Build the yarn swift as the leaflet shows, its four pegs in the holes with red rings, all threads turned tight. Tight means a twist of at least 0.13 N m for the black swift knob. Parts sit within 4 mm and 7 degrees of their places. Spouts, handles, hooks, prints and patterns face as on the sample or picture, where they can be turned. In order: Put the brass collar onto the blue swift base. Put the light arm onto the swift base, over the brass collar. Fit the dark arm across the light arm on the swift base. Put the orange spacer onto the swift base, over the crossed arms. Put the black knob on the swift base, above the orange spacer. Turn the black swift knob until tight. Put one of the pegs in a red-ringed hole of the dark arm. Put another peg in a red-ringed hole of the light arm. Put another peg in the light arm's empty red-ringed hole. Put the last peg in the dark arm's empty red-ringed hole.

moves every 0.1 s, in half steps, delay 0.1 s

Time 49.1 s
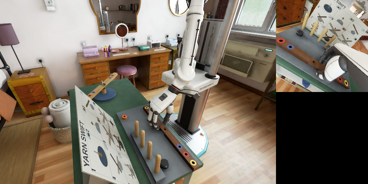C532 R531637386501600500410501457028t522541676i534589678m509589678r486557593l470555583e575482453

Rt503534488i498484495r500500496l501501496
Rr500500496
Rr500501496l501501497
Ri497484495r500501496l500501497
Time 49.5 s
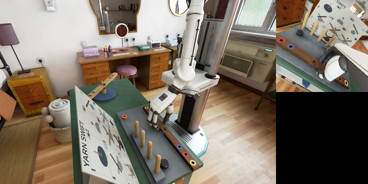C532 R531637386501600500410501457026t522542676i534589678m509589677r486557587l470557578e575482453

R499488503
R498472505r499501496l500501497
R484458515
R461452533
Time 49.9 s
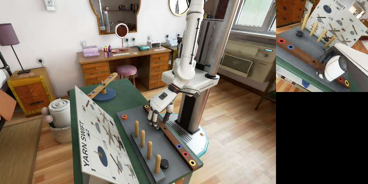C532 R531634386500600500410500457026t522542676i533589678m509589677r486558583l470558575e575481456

R440452550500498500500r500502498l500501499
R429456561500496500500
R424460563500494500500
R425464565501488502500r499502499
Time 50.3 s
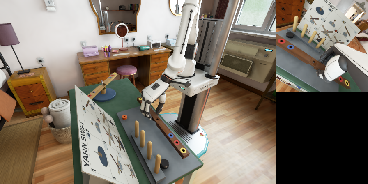C532 R519625395501600500411501455026t522542676i533589678m509589677r486560580l469559573e576477469

R425464565501484502500
R423464565501480502500
R437472553501482502500
R462484535501488502500
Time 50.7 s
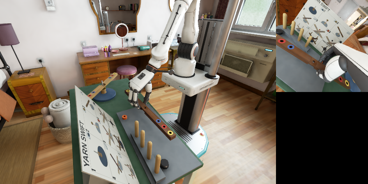C532 R501616410501600500418500443026t522542676i533589678m509589677r485561579l469560572e576474480

R479490517501494502500
R483490511499496503500
R486490512500496500500
R484492515500496500500
